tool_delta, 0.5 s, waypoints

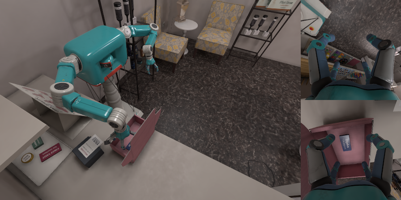R -136 729 305, 0 100 0, -8 0 100, 95, tips 0 -55 123, 54 0 123, 0 54 123, -54 0 123. L 28 872 1057, 22 97 -13, 52 0 86, 96, tips 0 54 123, 55 0 123, 0 -55 123, -55 0 123. Base. Camera 1696, 1 79 62, 100 -1 0

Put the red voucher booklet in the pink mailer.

R633510478499500569504t500498500i503500500m500503500r497500500 L500500500500500500501t500499500i501500500m500500500r500500500 B500500500
